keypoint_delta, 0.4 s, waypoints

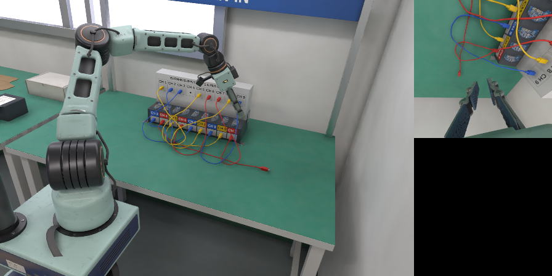R 149 484 1046, 49 87 9, -16 -1 99, 26. Base. Camera 674, 3 50 86, 100 -6 0

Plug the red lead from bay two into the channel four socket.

R575596441479498447520499444 B500500500
